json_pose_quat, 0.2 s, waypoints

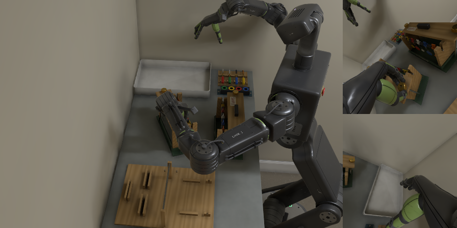R 470 -247 329, 0 0 -100, 100 1 0, 96, tips 15 -12 123, 21 106 124, 4 106 125, -13 107 122, -28 104 102. L 428 180 177, -1 0 -100, -2 100 0, 16, tips 15 -30 124, 24 -61 126, 6 -62 125, -10 -43 56, -22 -41 51. Base. Camera -61 1376 1390, 30 -68 -67, -92 -40 -1
{"right": {"position": [0.470, -0.247, 0.329], "rotation": [0.001, -0.704, -0.710, 0.002], "gripper": 0.096, "thumb": [0.015, -0.012, 0.123], "index": [0.021, 0.106, 0.124], "middle": [0.004, 0.106, 0.125], "ring": [-0.013, 0.107, 0.122], "little": [-0.028, 0.104, 0.102]}, "left": {"position": [0.428, 0.180, 0.177], "rotation": [0.006, 0.011, -1.000, -0.001], "gripper": 0.016, "thumb": [0.015, -0.030, 0.124], "index": [0.024, -0.061, 0.126], "middle": [0.006, -0.062, 0.125], "ring": [-0.010, -0.043, 0.056], "little": [-0.022, -0.041, 0.051]}, "base": [0.000, 0.000, 0.000]}

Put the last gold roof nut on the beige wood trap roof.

{"left": {"position": [0.427, 0.180, 0.176], "rotation": [0.006, -0.233, -0.972, -0.003], "gripper": 0.002, "thumb": [0.017, -0.046, 0.119], "index": [0.023, -0.051, 0.122], "middle": [0.006, -0.055, 0.123], "ring": [-0.010, -0.042, 0.056], "little": [-0.021, -0.041, 0.052]}}
